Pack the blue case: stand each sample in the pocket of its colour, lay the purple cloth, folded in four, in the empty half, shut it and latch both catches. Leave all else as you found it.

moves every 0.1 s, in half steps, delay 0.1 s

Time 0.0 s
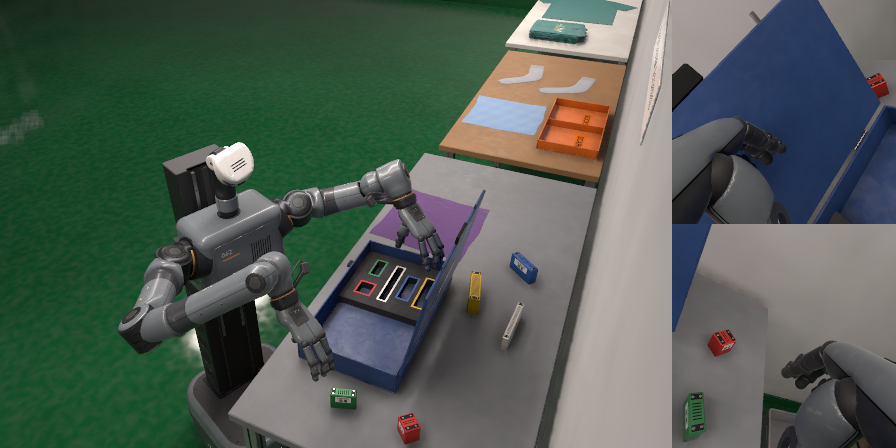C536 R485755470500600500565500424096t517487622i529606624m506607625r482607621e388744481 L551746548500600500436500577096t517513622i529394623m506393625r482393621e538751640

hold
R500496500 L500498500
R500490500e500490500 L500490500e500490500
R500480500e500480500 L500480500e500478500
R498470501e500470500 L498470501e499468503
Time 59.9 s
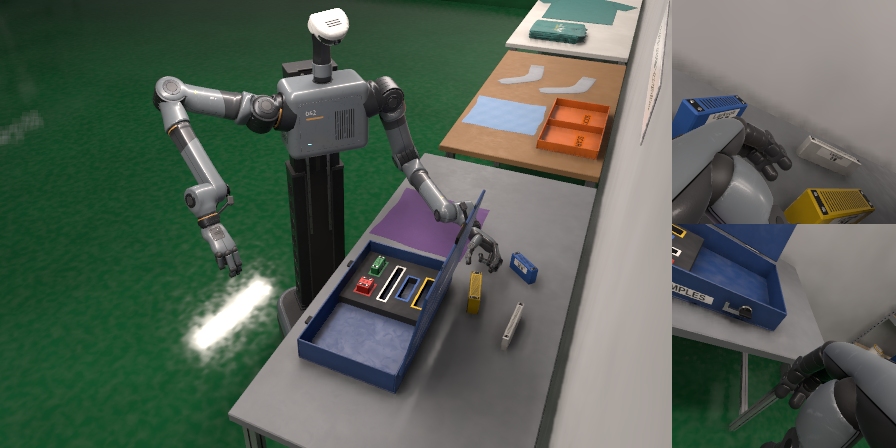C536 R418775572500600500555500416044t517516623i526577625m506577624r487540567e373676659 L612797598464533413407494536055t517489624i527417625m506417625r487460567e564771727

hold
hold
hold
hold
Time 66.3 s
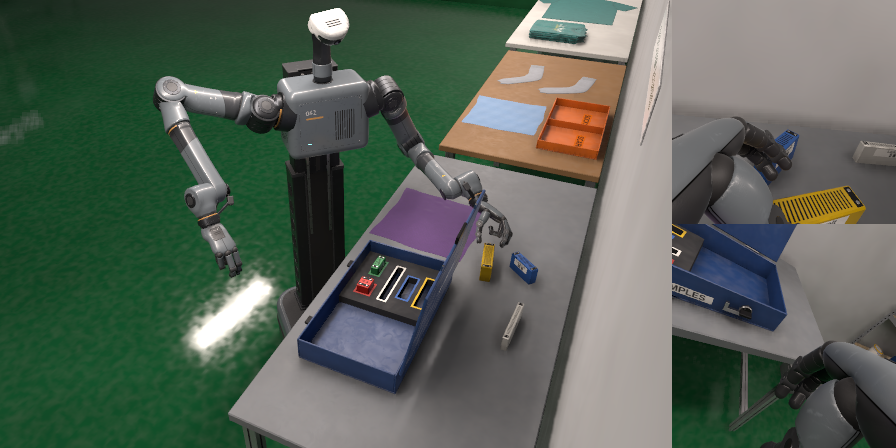C536 R418775572500600500555500416044t517516623i526577625m506577624r487540567e373676659 L624790619480567429405504530056t517489624i527417625m506417624r487460567e570765742

L492490484530492478500
L492490481530492478500
L494492482529490480500
L492494484529490480500
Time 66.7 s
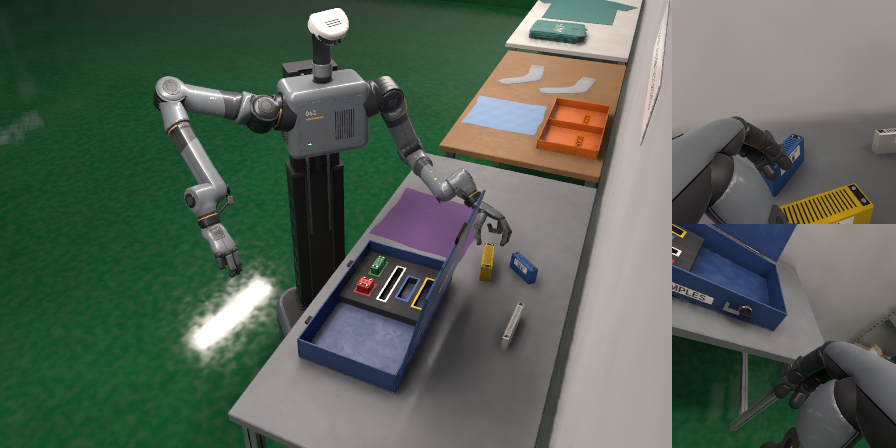C536 R418775572500600500555500416044t517516623i526577625m506577624r487540567e373676659 L623789616497583445404514526056t517489624i527417625m506417624r487460567e569768733

L491492483529492480500
L491492483529492480500
L492492484527492478500
L494492482527492478500
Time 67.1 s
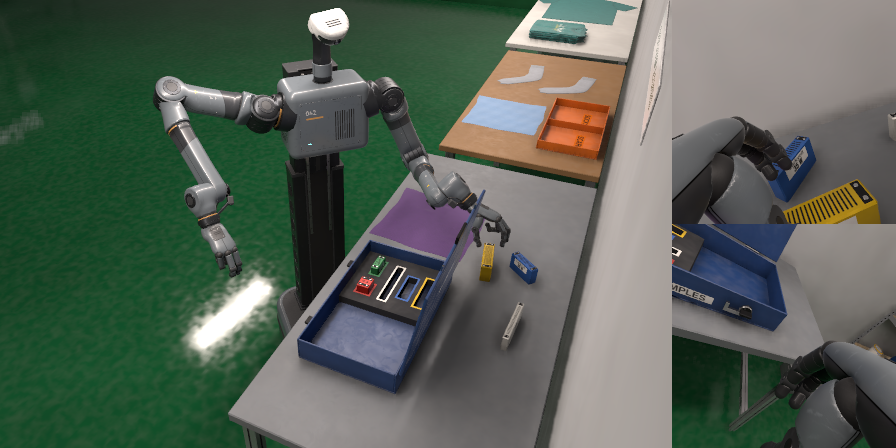C536 R418775572500600500555500416044t517516623i526577625m506577624r487540567e373676659 L622787613514593465405523523056t517489624i527417625m506417624r487460567e571769723

L494494482529490480500e520494447
L492494484528490481500
L493494487522494485500
L496496489517496488500
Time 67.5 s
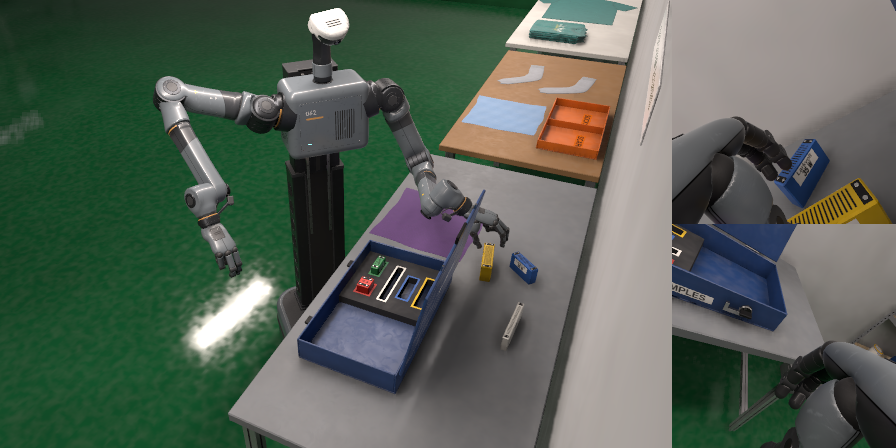C536 R418775572500600500555500416044t517516623i526577625m506577624r487540567e373676659 L621786611528595483408531522056t517489624i527417625m506417624r487460567e575768712

L499498494
L498500499
L500500500500500500500
hold
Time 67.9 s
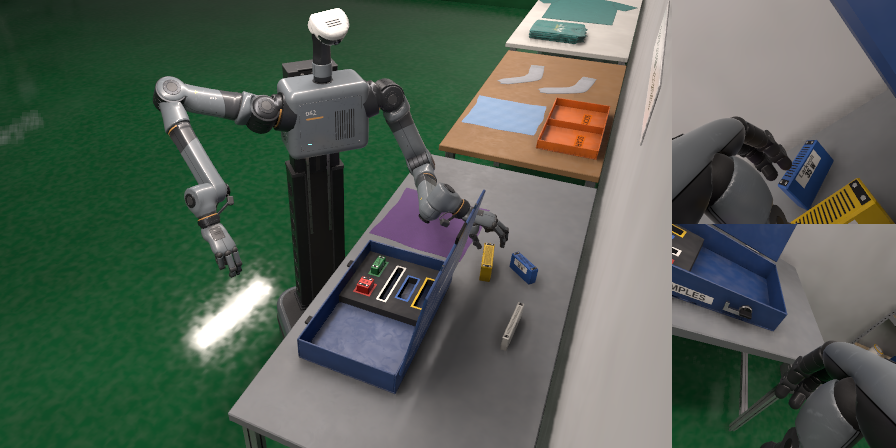C536 R418775572500600500555500416044t517516623i526577625m506577624r487540567e373676659 L621786609533594491409534523056t517489624i527417625m506417624r487460567e576768708

L500502500t500497500i500503500m500503500
L499518502t500496500i500502500m500501500
L500536503t501488499i500505500m500505499r500499498
L500546503500502500500t500499500i500501500m500501500r500499500
L500548500t501491499i500506499m500506499r500500499
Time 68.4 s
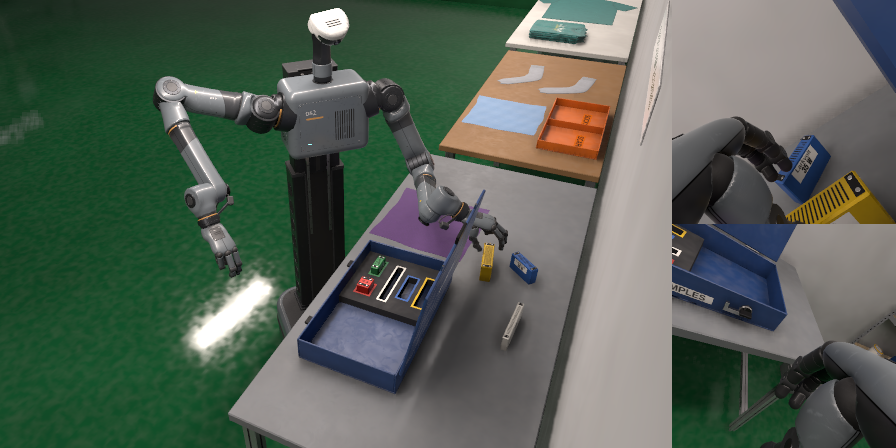C536 R418775572500600500555500416044t517516623i526577625m506577624r487540567e373676659 L621790610533594492409535523049t517485624i527420625m506419624r487460566e575768708

L500544500t500503500i500501500m500501501r500500501
L500534500
L502518501t499505500r500500501
L500506500i500499500
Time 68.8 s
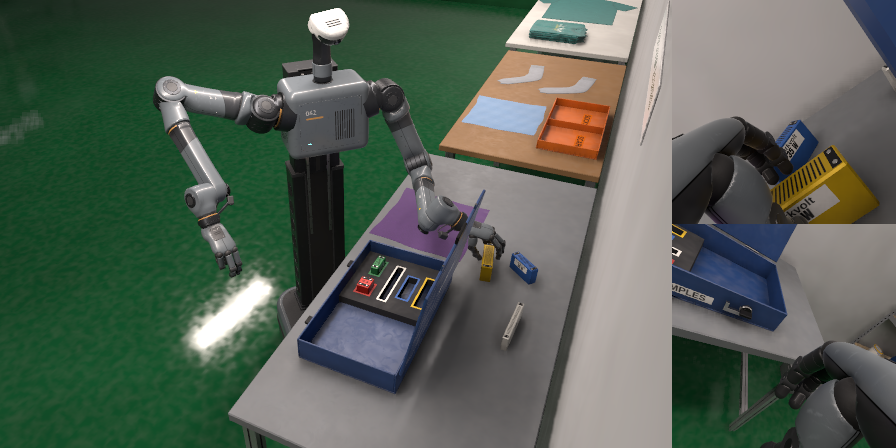C536 R418775572500600500555500416044t517516623i526577625m506577624r487540567e373676659 L621799610533594491409534524044t517483623i526423625m506422625r487459566e573769710

Lt500501500
Lt500497500i500503500m500503500
Lt500495500i500505500m500506500
Lt500495500
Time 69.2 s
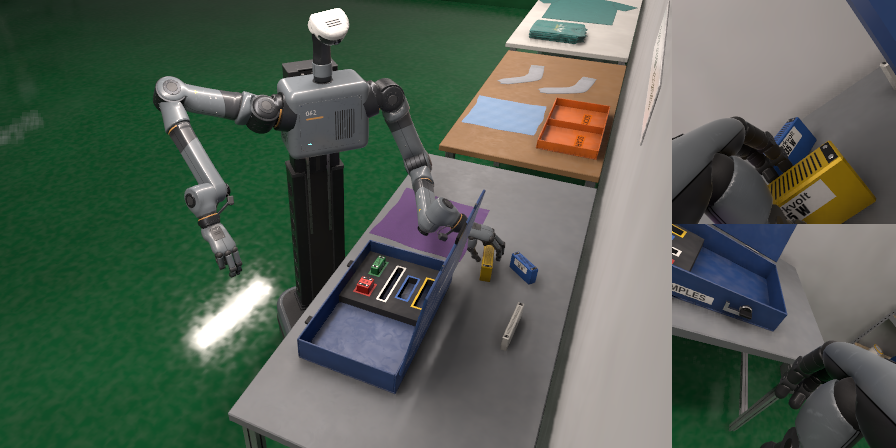C536 R418775572500600500555500416044t517516623i526577625m506577624r487540567e373676659 L621800610533594491409534524046t517485623i526422625m506422625r487460567e573769710

Lt500496500i500505500m500506500
Lt500496500i500505500m500506500
Lt500501500i500505500m500506500
Li500505500m500501499
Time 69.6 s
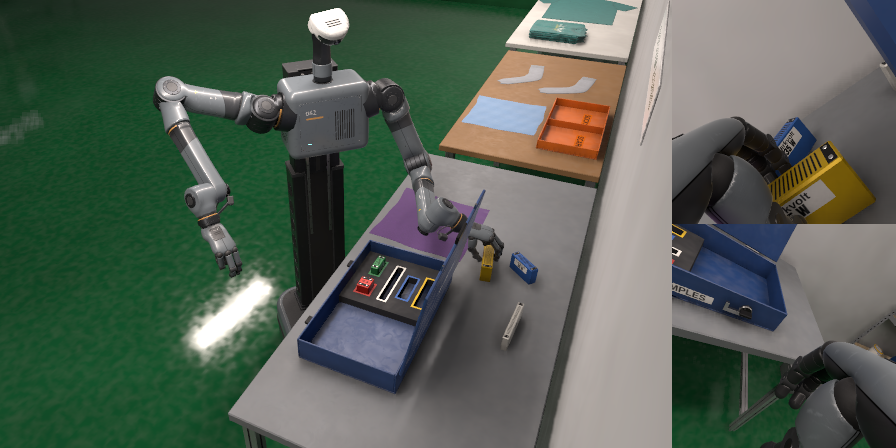C536 R418775572500600500555500416044t517516623i526577625m506577624r487540567e373676659 L621800610533594491409534524035t517480623i526429625m506429625r487460567e573769710

Lt501495499i500502499m500503498
Lt501483497i500505498m500507497r500500498
Lt502474494i499509497m500511496r500500497
L500494500t502473493i499511497m500512496
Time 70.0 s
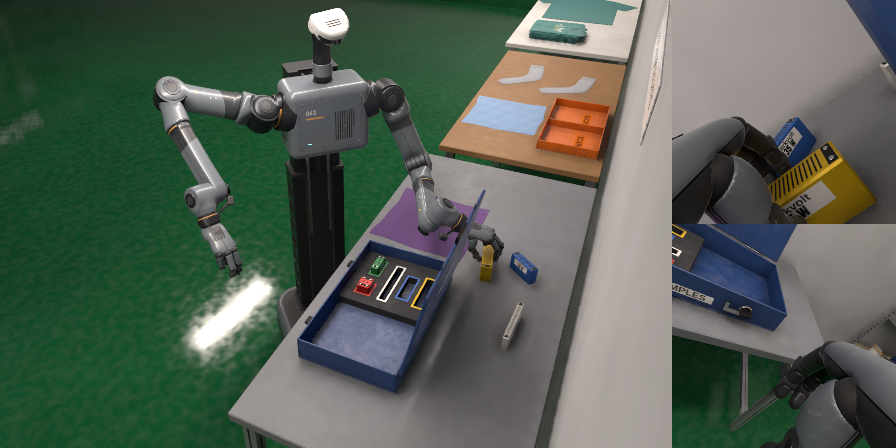C536 R418775572500600500555500416044t517516623i526577625m506577624r487540567e373676659 L621800610533594491409534524033t517480623i526431624m506431624r487460566e573769710

L500472500i499512497m500513496r500500497
L499444502r500500497e512494497
L492416507e515492497
L479402514502502501500t503475493r500500497
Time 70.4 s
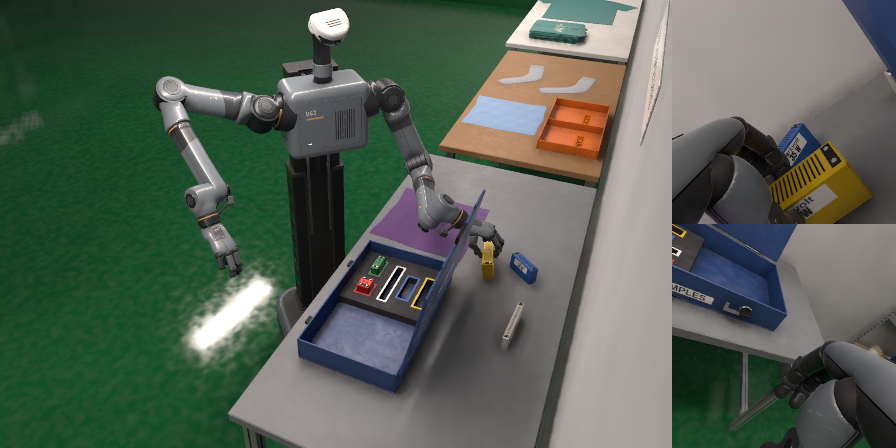C536 R418775572500600500555500416044t517516623i526577625m506577624r487540567e373676659 L621794610533594491409534524029t516478623i525432624m506432624r487459562e574768710

L454420532502504501500
L429448551500504503500
L413470558502504504500r500499498
L405482549502506504500e473510537
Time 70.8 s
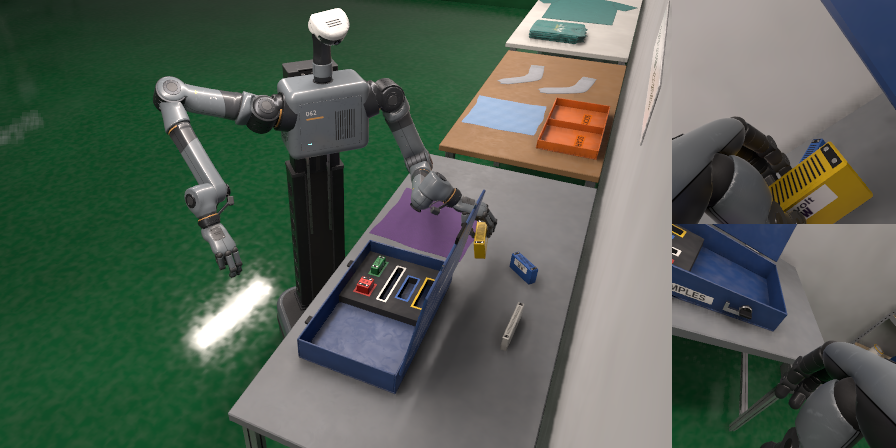C536 R418775572500600500555500416044t517516623i526577625m506577624r487540567e373676659 L611778616532594491409533526029t516478623i525432624m506432624r487459559e573769713

L402488517503508505500e475510506
L403490481503508505500r500499498e473510466
L412494443503508505500e472508432
L427496419502508507500e474502410
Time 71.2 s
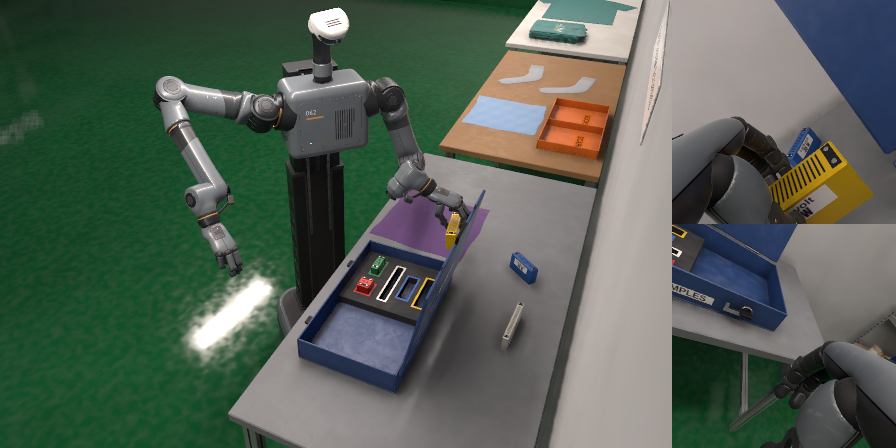C536 R418774573500600500555500416044t517516623i526577625m506577624r487540567e373676659 L591775620528595490410530532029t516478623i525432624m506432624r487458558e567771715

L439496406502506507500e478496403
L448496402502506504500
L452496400502506504500
L454498400501506506500
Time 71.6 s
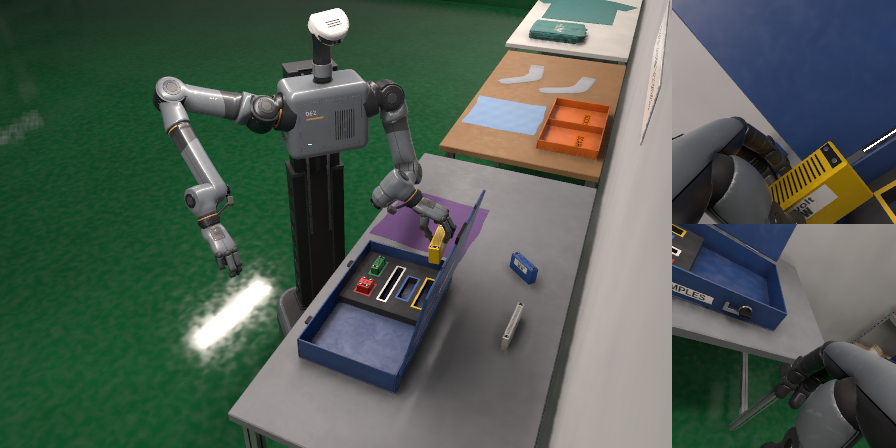C536 R418775572500600500555500416044t517516623i526577625m506577624r487540567e373676659 L577774601524597491411526537029t516478623i525432624m506432624r486458556e562771694

L457500400499508504500
L462508403499506504500
L473528425500504503500
L485546448499504502500e502480471
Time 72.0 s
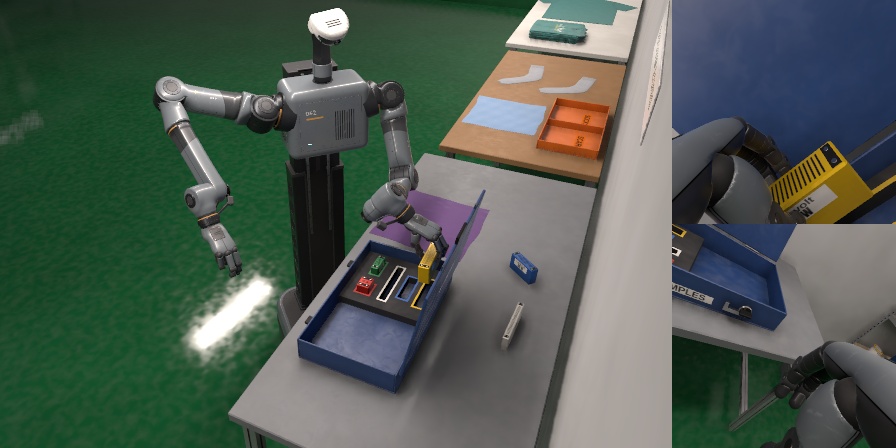C536 R418775572500600500555500416044t517516623i526577625m506577624r487540567e373676659 L568776579521597492411522541029t516478623i525432624m506432624r486458556e556764676

L498554470e523488487
L506548487e525492497
L504530495e516496500
L501508498
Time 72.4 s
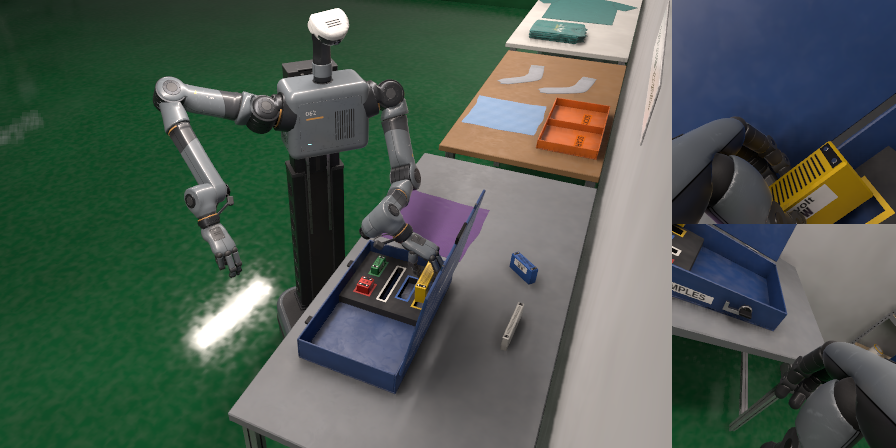C536 R418775572500600500555500416044t517516623i526577625m506577624r487540567e373676659 L566786571520598492412522542029t516478623i525432624m506432624r486458556e558761671

hold
hold
hold
hold
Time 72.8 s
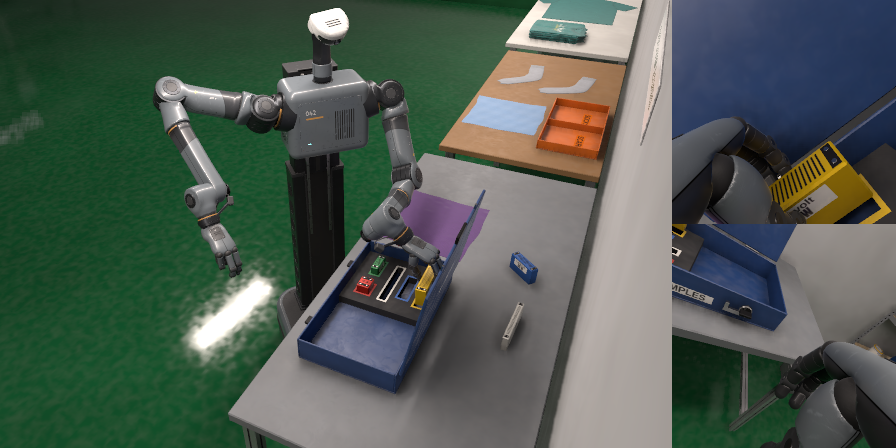C536 R418775572500600500555500416044t517516623i526577625m506577624r487540567e373676659 L566788570520598491412522542029t516478623i525432624m506432624r486458556e559761671

hold
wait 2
L500498503502500501500
L501498506502502504500e513498500
L501498506502502504500e518496499
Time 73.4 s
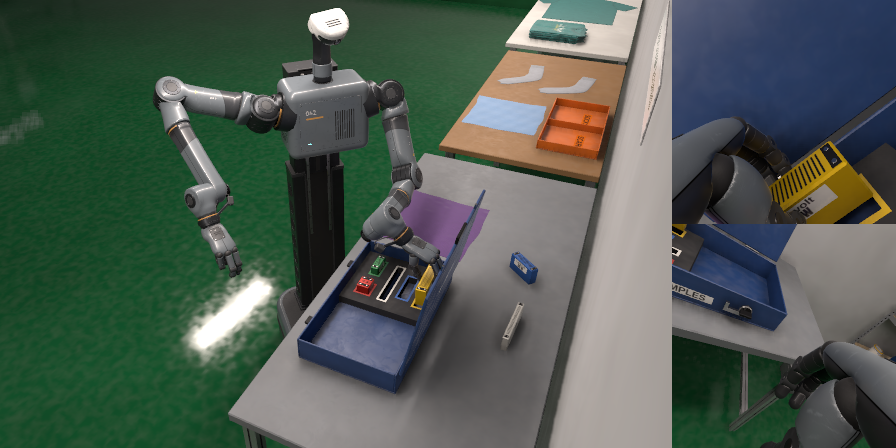C536 R418775572500600500555500416044t517516623i526577625m506577624r487540567e373676659 L566788571520598491412521542029t516478623i525432624m506432624r486458556e559761672

L501496506502502504500e516494500
Le508496499
L499498502502500501500
L500504500
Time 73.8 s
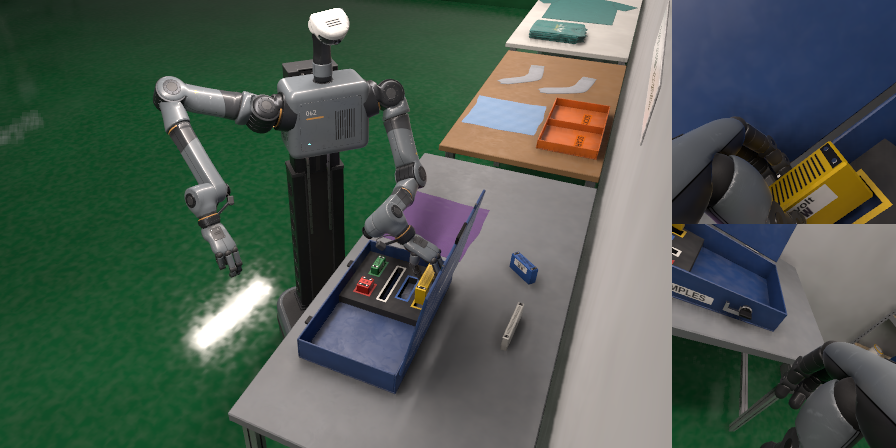C536 R418775572500600500555500416044t517516623i526577625m506577624r487540567e373676659 L566788572517598492412518544029t516478623i525432624m506432624r486458556e562760672

L500510500e510496500
L499514502e516496500
L502514501e513496500
L499516502497500498500e506500502
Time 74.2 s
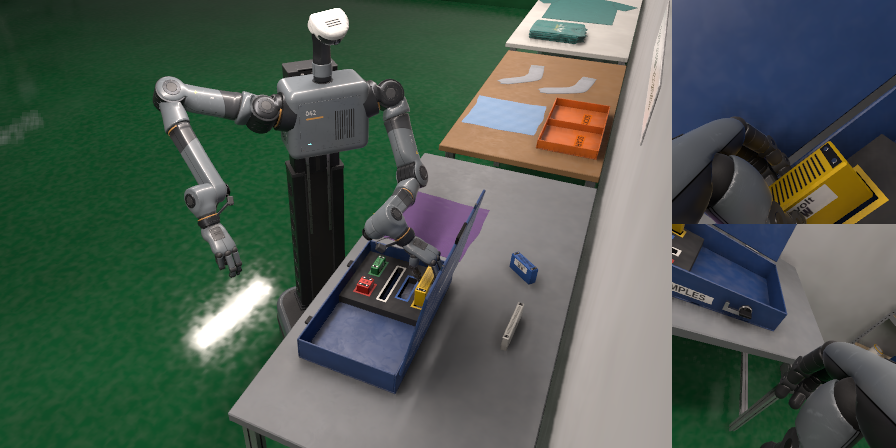C536 R418775572500600500555500416044t517516623i526577625m506577624r487540567e373676659 L566790572517598493412518544029t516478623i525432624m506432624r486458556e564759672

L496520502497500495500
L495524503498500493500
L496524502496500492500
L499516502
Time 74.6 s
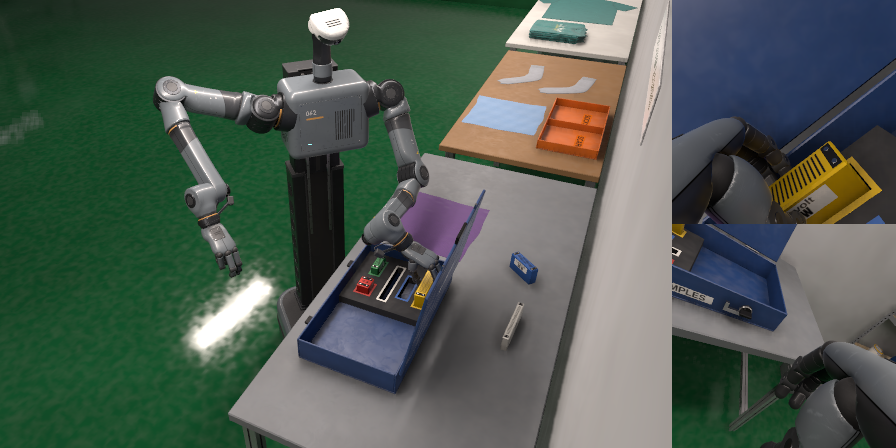C536 R418775572500600500555500416044t517516623i526577625m506577624r487540567e373676659 L566795572520598491413522543029t516478623i525432624m506432624r486458556e564760672

hold
hold
L499500502t501487497i500505499m500505498
Lt499500500i500501500m500501500
Lt500501500i500499500m500499500
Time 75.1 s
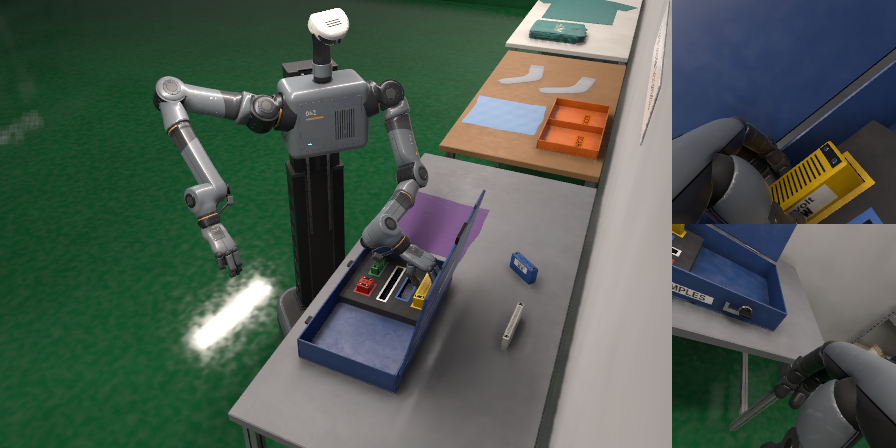C536 R418775572500600500555500416044t517516623i526577625m506577624r487540567e373676659 L566797572522597490413524543030t516478623i525432624m506432624r486458556e564760673

L499500502t500502500i500499500m500499500
Lt500502500i500498500m500498500
L498498503t500503500i500498500m500497500
L496482502t500504500i501494500m500492500r500501504
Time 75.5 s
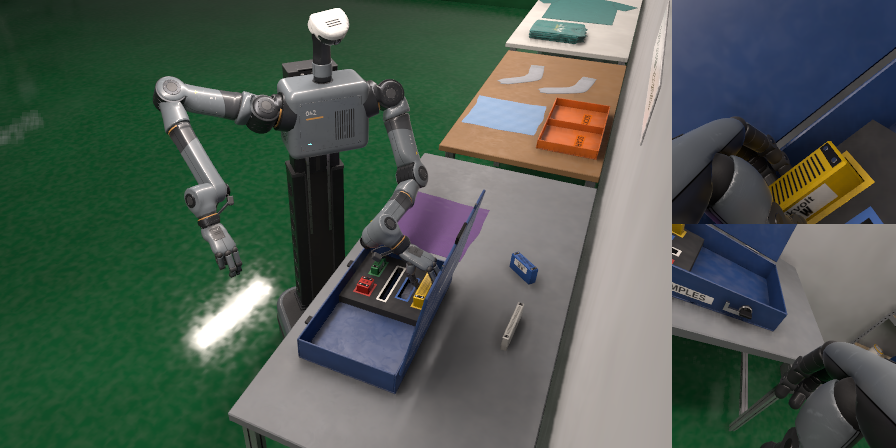C536 R418775572500600500555500416044t517516623i526577625m506577624r487540567e373676659 L565797572522597490413524543034t516481623i526429624m506430625r486458556e564760673

L496462502t501502500i501493500m500492499r500502506
L495438506m500493499r500502508
L496428515500498500500t500501500i500497500m500497500
L515436542502492501500t500503500i500497500m500498500r500500504
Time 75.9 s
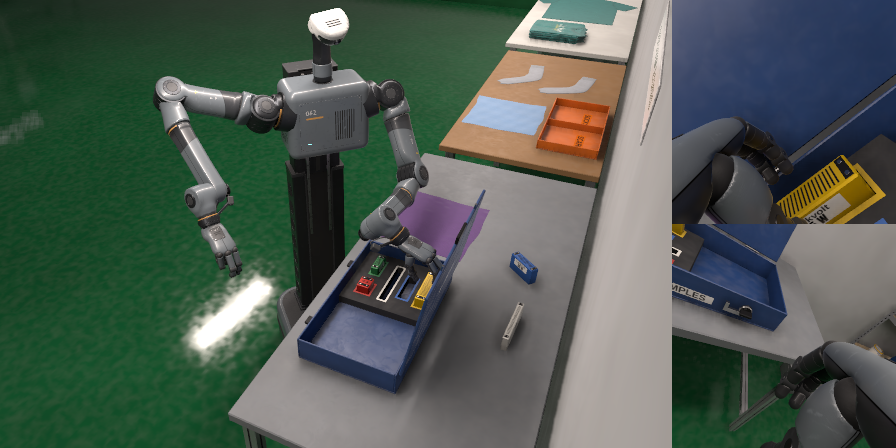C536 R418775572500600500555500416044t517516623i526577625m506577624r487540567e373676659 L564787573522597490413524543045t517483623i526422624m506421624r487460563e564760672

L534456573504486501500e528512535
L549474590506482502500m500499500r500500502e533516552
L555486595506480502500e530518559
L556492596506480502500
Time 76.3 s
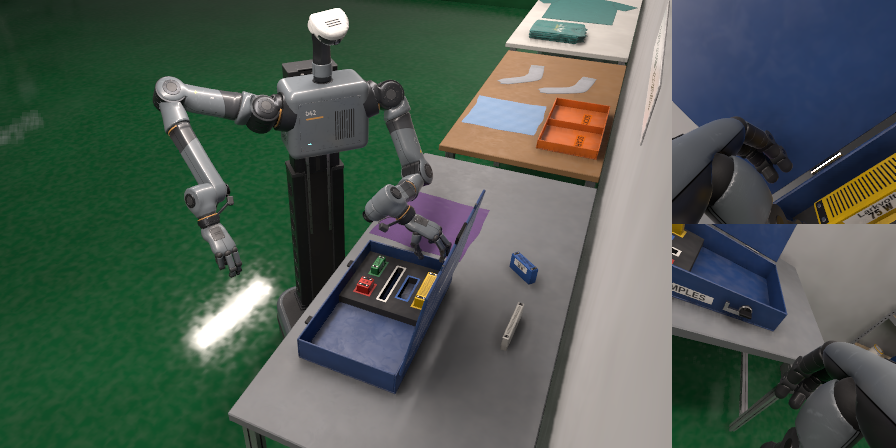C536 R418775572500600500555500416044t517516623i526577625m506577624r487540567e373676659 L572778589521598494409522534049t517486623i527420624m506420624r487460566e569762679

L554494596506480502500
L555494595506480502500e498526567
L562492593506478502500e470532566
L570494586506478502500e455530556
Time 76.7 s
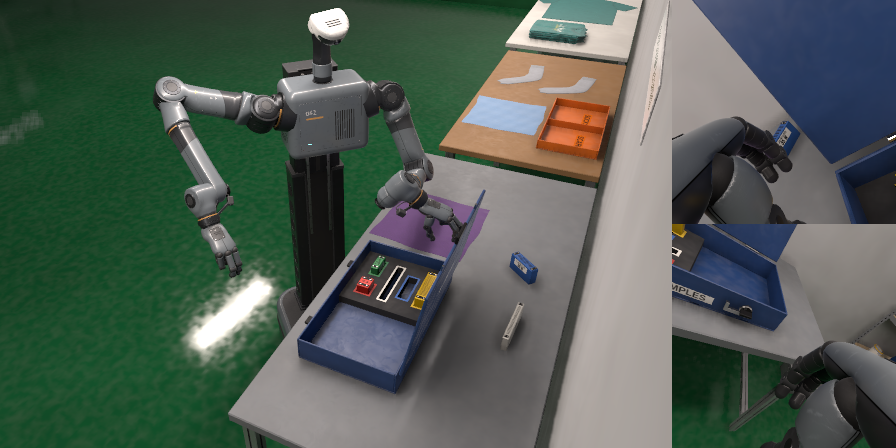C536 R418775572500600500555500416044t517516623i526577625m506577624r487540567e373676659 L582777607520598500405519523049t517486623i527420624m506420624r487460567e572767694

L579494578506476502500e454524542
L589496565506476502500e459516523
L598496550506476502500e475508503
L606498531507476501500e493498479
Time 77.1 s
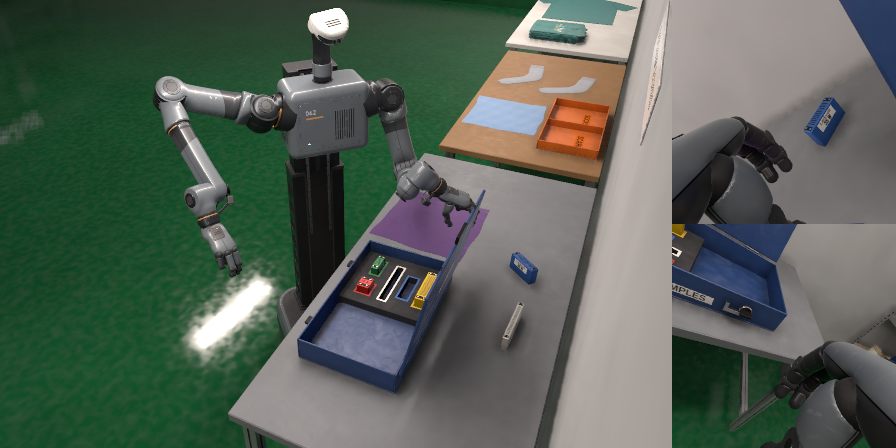C536 R418775572500600500555500416044t517516623i526577625m506577624r487540567e373676659 L601775626516598507401516505049t517486623i527420624m506420624r487460567e563772703

L610498513506476502500
L598500499503480502500e524484457
L586500489504484501500e513484452
L582502481504484501500e518478445
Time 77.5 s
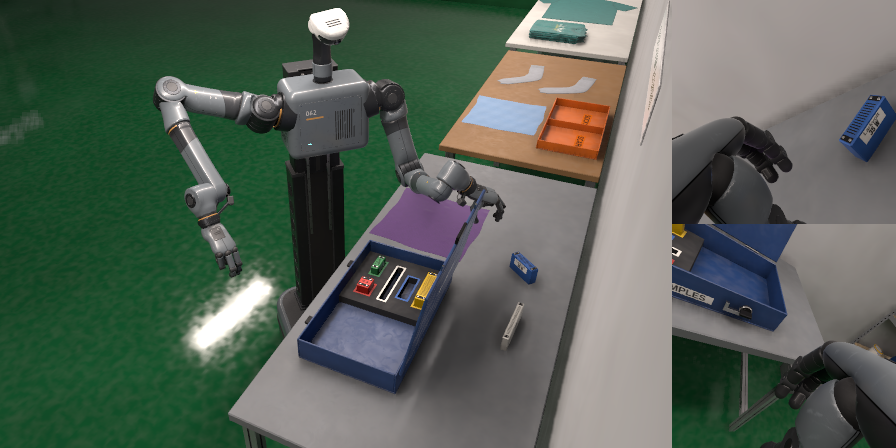C536 R418775572500600500555500416044t517516623i526577625m506577624r487540567e373676659 L620774629512599512401513492049t517486623i527420624m506420624r487460567e565770697

L585502473502482501500
L594504462502480501500
L597508452503480502500
L579514440502480504500
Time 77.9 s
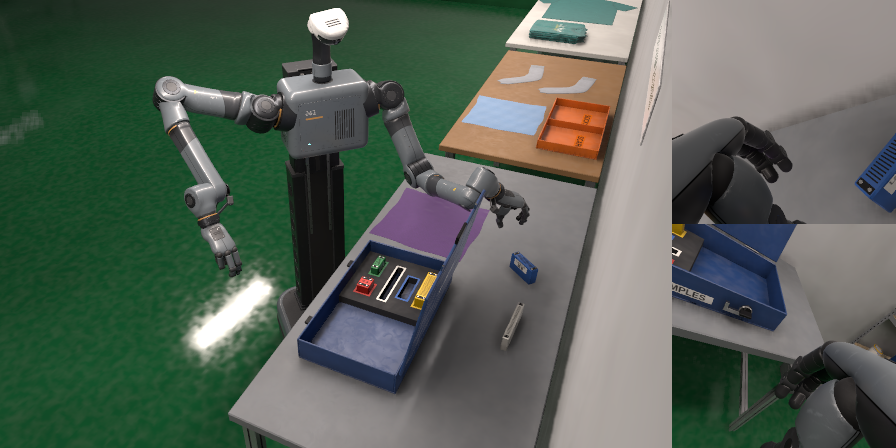C536 R418775572500600500555500416044t517516623i526577625m506577624r487540567e373676659 L641775622507598517403511477049t517486623i527420624m506420624r487460567e571763684

L549518432500480503500
L519522425502482501500
L498528429502486501500
L493538448500492500500
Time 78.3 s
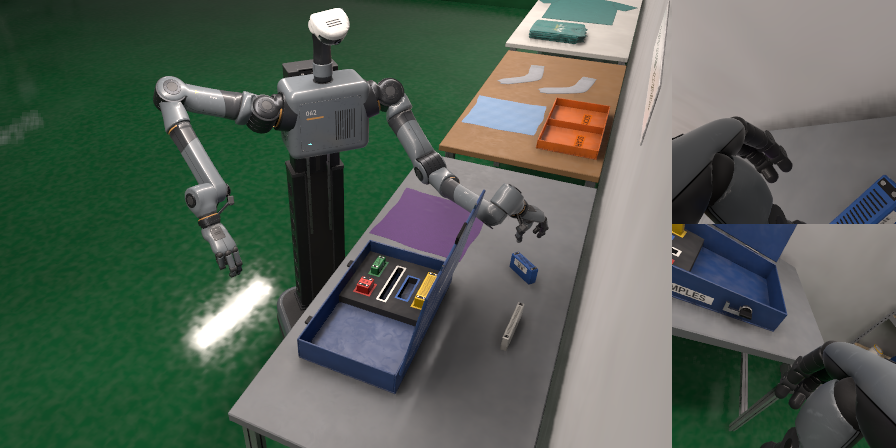C536 R418775572500600500555500416044t517516623i526577625m506577624r487540567e373676659 L650780608502598520407509463050t517486623i527420624m506420624r487460567e577748666

L494544469498496499500
L498530486
hold
hold
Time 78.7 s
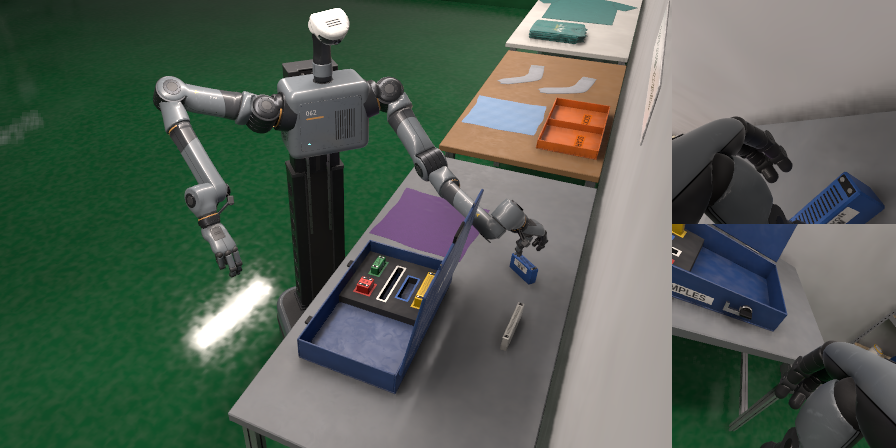C536 R418775572500600500555500416044t517516623i526577625m506577624r487540567e373676659 L649786602501598520409509460050t517486623i527420624m506420624r487460567e576740659

hold
L496518499499498502500t500497500i500503500m500502500
L496536499i500501500m500501500
L496544499t501489499i500505500m500505500r500500498
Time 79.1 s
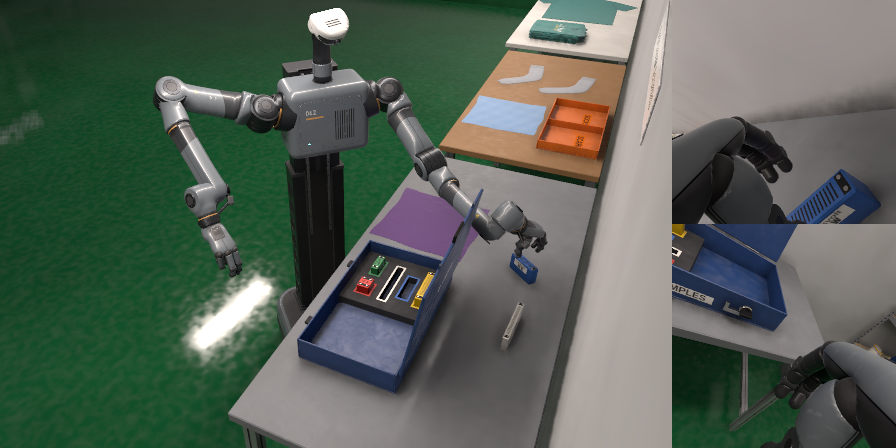C536 R418775572500600500555500416044t517516623i526577625m506577624r487540567e373676659 L648789602500598519409508460047t517485623i526421624m506421624r487460567e576740658

L496542499t500498500i500503500m500503500r500499500
L497538500t500492499i500505500m500504500r500500499
L500530500t499503500i500501500m500501500r500500501
L500518500
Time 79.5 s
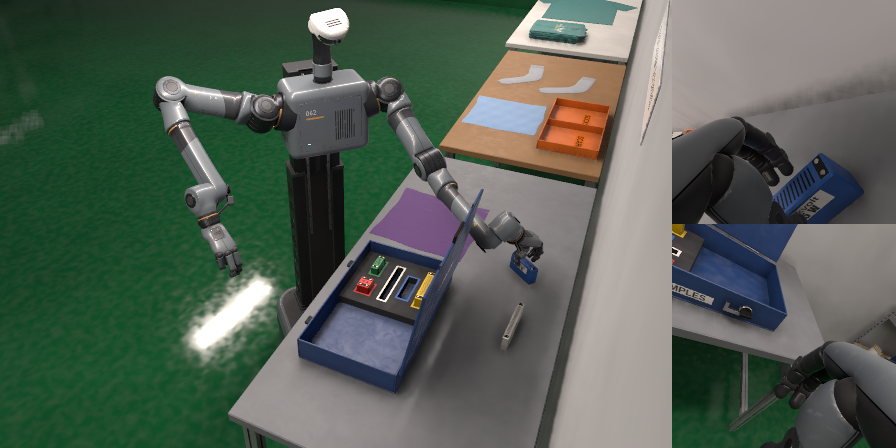C536 R418775572500600500555500416044t517516623i526577625m506577624r487540567e373676659 L648797602500598519409508460038t517479623i526425624m506424624r487459566e575740657

hold
hold
Lt500498500i500502500m500502500
Lt500496500i500504500m500504500
Li500504500
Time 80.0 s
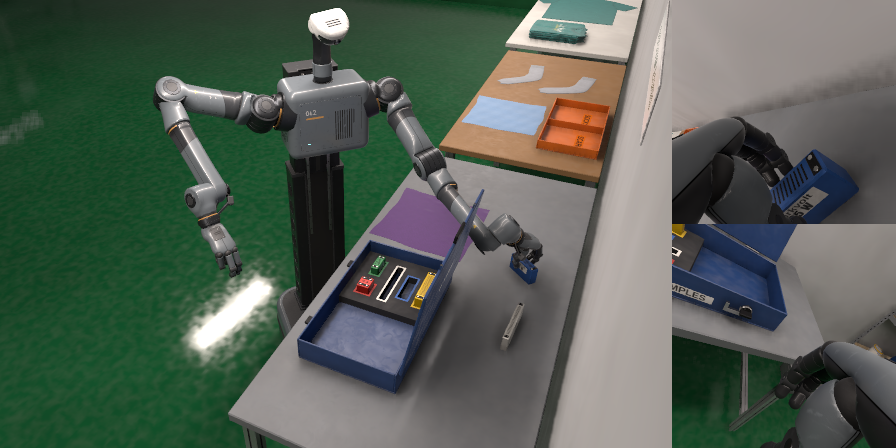C536 R418775572500600500555500416044t517516623i526577625m506577624r487540567e373676659 L648799602500598519409508460038t516481623i526426624m506426624r487460567e575739657

Lt500497500i500504500m500504500
Lt500497500i500504500m500504500
Li500504500m500504500
Lt500497500i500504500m500504500
Lt500497500i500504500m500504500
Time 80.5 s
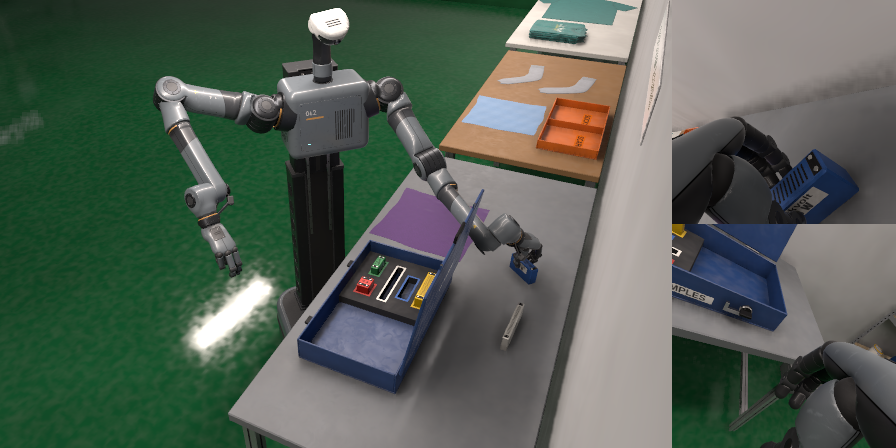C536 R418775572500600500555500416044t517516623i526577625m506577624r487540567e373676659 L648799602500598519409508460027t516476623i525432624m506432624r487460567e575739657

Lt500497500i500504500m500499500
Lt501496499i500502499m500502499
Lt502486497i500506498m500506498r500500497
Lt502477493i499510497m500511496
L500494500t502476493i499511497m500511496r500500497
L500474500t502476492i499513496m500512495r500500497
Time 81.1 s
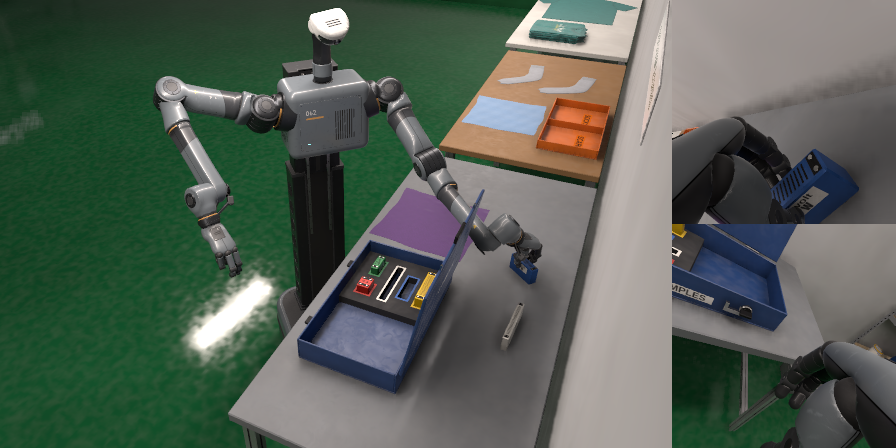C536 R418775572500600500555500416044t517516623i526577625m506577624r487540567e373676659 L648799602500598519409508460023t517473623i525434624m506434624r487460564e575739657

L500446500r500500497
L501416506t503476492r500500497
L502402520500502500500m500512496r500500497
L508418542500506500500
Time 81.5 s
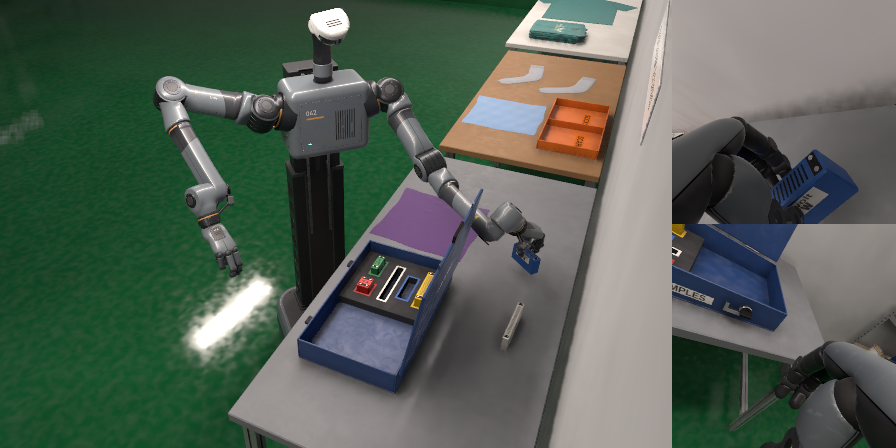C536 R418775572500600500555500416044t517516623i526577625m506577624r487540567e373676659 L648786603500598519409508460022t516473623i525434624m506434624r487460561e576742659

L507446562502510501500r500499497
L497470572502514501500
L478484569501518498500
L443492565501520498500r500499499
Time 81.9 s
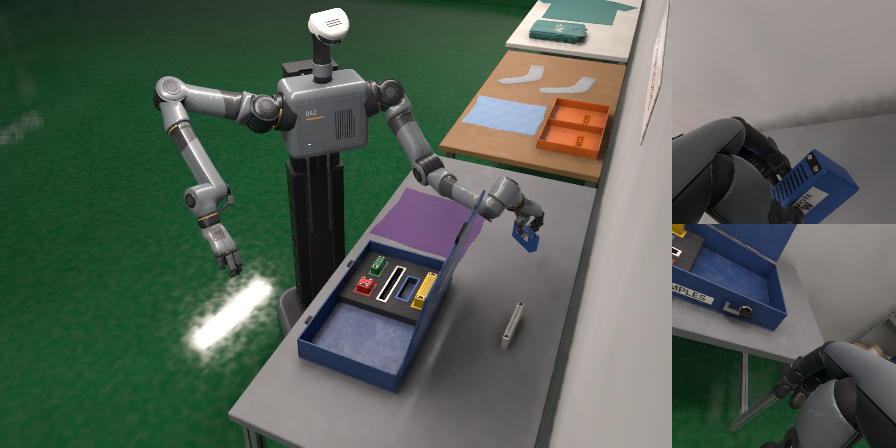C536 R418775572500600500555500416044t517516623i526577625m506577624r487540567e373676659 L648776616502598518406508468022t516473623i525434624m506434624r487459557e577752670

L414492554502522501500
L404494541502520501500
L408498532502518501500
L419500522502514501500
